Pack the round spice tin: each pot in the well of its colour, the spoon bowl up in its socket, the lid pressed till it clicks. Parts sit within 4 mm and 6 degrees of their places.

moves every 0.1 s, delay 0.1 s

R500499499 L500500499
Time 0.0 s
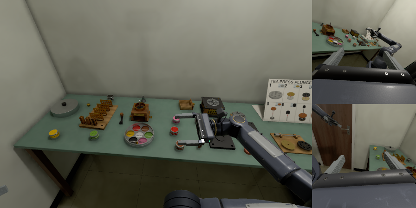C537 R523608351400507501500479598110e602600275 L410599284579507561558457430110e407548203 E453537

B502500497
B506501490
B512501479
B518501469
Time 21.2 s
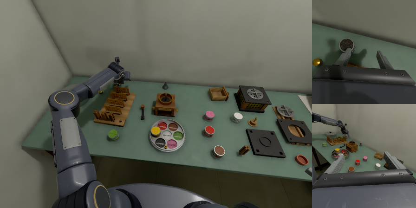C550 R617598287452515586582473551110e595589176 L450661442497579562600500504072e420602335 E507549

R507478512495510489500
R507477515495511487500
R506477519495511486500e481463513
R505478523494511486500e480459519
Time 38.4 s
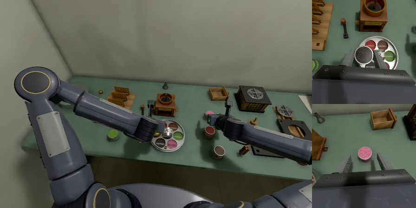C550 R581662367503564577600500496072e632594273 L503651344512579561598500480051e425569322 E507549

L518511471500502500500
L510507483
L503502493
hold
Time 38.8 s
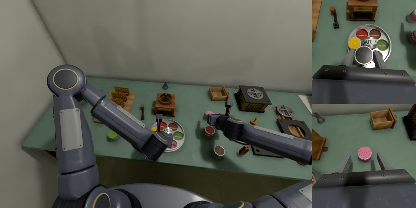C550 R581661367503564577600500496072e631594273 L509656334513578560597501478051e440572329 E507549

hold
L499499500
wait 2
R498499500
hold
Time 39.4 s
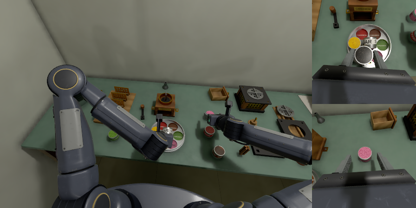C550 R581661367503564577600500496072e631594273 L509656335513579560598500478051e440572329 E507549

hold
hold
L499509500
L499519501
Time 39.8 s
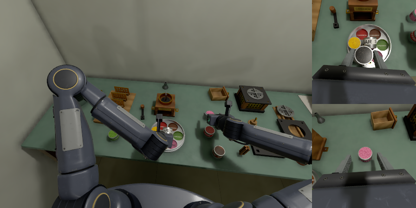C550 R580661368503564577600500496072e631594273 L509656335513579560598500478051e440572329 E507549

L498523501
L498521500e505521512
L499517499
L499514499
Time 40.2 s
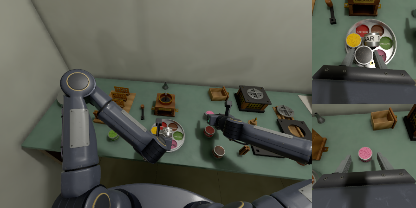C550 R580662368503564577600500496072e631594273 L509666335513579560597500478051e443579334 E507549

L500512499
L499511499
L499506499
hold
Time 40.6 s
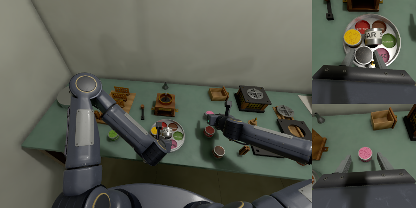C550 R580662368503564577600500496072e631594273 L509671335513579560597500478051e445585336 E507549

hold
hold
L499500499500500500510
L499500499500500500506
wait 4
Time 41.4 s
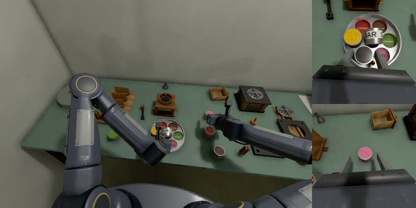C550 R580662368503564577600500496072e631594273 L509671335514579560598500478061e445585337 E507549

R500500500
R501506506
R502512512499500499500
R501515514
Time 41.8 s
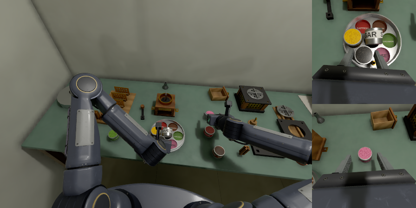C550 R581663369503564577600500496072e631595274 L509671335514579560598500478057e445585337 E507549

R501515513
R500514511
R500511509
R500507505
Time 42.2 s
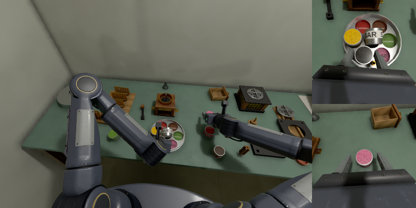C550 R581669374504565576600500496072e631601279 L509671335513579560598500478057e445585337 E507549

hold
hold
R499498499500500500475
hold
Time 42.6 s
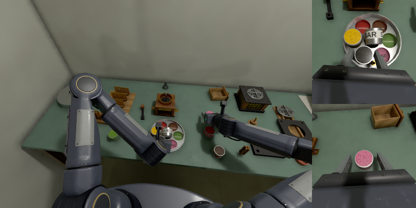C550 R582671376504565576600500496072e630603280 L509671335514579560598500478057e445585337 E507549

hold
hold
hold
R499500499
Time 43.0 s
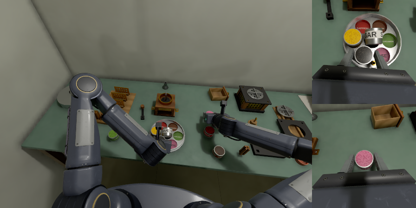C550 R581671376504565576600500496051e630602280 L509671335513579560598500478057e445585337 E507549

hold
hold
R499500499500500500494
hold
L499500500
L499500501
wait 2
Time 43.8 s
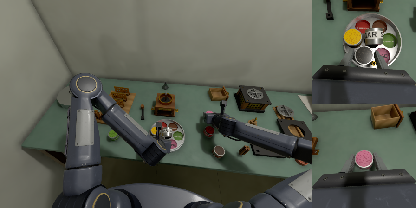C550 R581671376504565576600500496051e630603281 L509671335513579560597500478057e445585337 E507549

L499499499
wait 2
R499492499 L499490499
R497483498500499500500 L497481499
R486473491501493500500 L482482500501503499500
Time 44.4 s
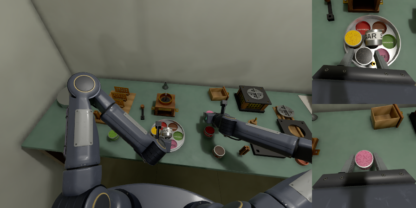C550 R581668376503565576600500496051e630599280 L508667335513578560598500478057e443581335 E507549

R475470482500487500500 L466489501502506498515
R466468476500483500500 L455491502504508498500
R463470475500481500500 L452492501504509498500e434485459
R463474474500481500500 L451494501504509498500
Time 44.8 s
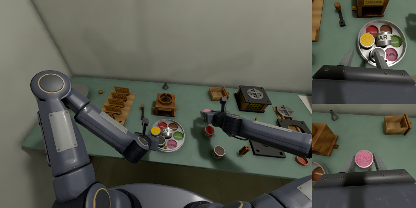C550 R571657368489565576599500515051e629588276 L495663336521576562595499469057e427576327 E507549

R462478473500481500500 L452495501504509498500
R462484472500481500500 L453497501504509498500
R464490473500482500500 L455498501504508498500e463482431
R465496474500483500500 L457498501504508498500
